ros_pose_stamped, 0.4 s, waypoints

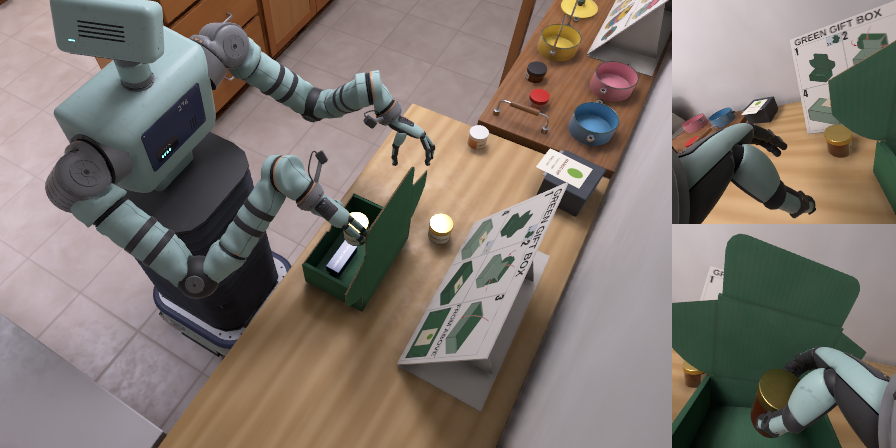R 552 37 154, 33 40 -86, 89 -43 14, 52, tips 13 7 105, 17 71 105, 4 72 105. L 566 279 128, 25 -37 -89, -87 -49 -4, 65, tips 13 -1 105, 18 -78 106, 3 -78 105. Base. Camera 877 -507 1130, -31 45 -84, 85 52 -4
right_pose: {position: {x: 0.5517, y: 0.0368, z: 0.1543}, orientation: {x: -0.805, y: -0.530, z: -0.254, w: 0.079}}
right_gripper: {position: 0.0522}
right_thumb: {thumb_x: 0.0127, thumb_y: 0.0067, thumb_z: 0.1046}
right_index: {index_x: 0.0173, index_y: 0.0714, index_z: 0.1049}
right_middle: {middle_x: 0.0037, middle_y: 0.0717, middle_z: 0.1049}
left_pose: {position: {x: 0.5661, y: 0.2787, z: 0.1280}, orientation: {x: 0.837, y: -0.496, z: 0.209, w: 0.100}}
left_gripper: {position: 0.0646}
left_thumb: {thumb_x: 0.0130, thumb_y: -0.0008, thumb_z: 0.1047}
left_index: {index_x: 0.0175, index_y: -0.0781, index_z: 0.1058}
left_middle: {middle_x: 0.0034, middle_y: -0.0779, middle_z: 0.1054}
base: {forward: 0.0000, left: 0.0000, turn_left: 0.000}

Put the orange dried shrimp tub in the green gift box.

right_pose: {position: {x: 0.5741, y: 0.1003, z: 0.1391}, orientation: {x: -0.803, y: -0.531, z: -0.256, w: 0.083}}
right_gripper: {position: 0.0376}
right_thumb: {thumb_x: 0.0146, thumb_y: 0.0197, thumb_z: 0.1036}
right_index: {index_x: 0.0177, index_y: 0.0648, index_z: 0.1054}
right_middle: {middle_x: 0.0033, middle_y: 0.0673, middle_z: 0.1044}
left_pose: {position: {x: 0.5805, y: 0.3782, z: 0.1279}, orientation: {x: 0.882, y: -0.405, z: 0.231, w: 0.073}}
left_gripper: {position: 0.0648}
left_thumb: {thumb_x: 0.0131, thumb_y: -0.0013, thumb_z: 0.1046}
left_index: {index_x: 0.0174, index_y: -0.0774, index_z: 0.1057}
left_middle: {middle_x: 0.0034, middle_y: -0.0781, middle_z: 0.1054}
base: {forward: 0.0000, left: 0.0001, turn_left: 0.000}
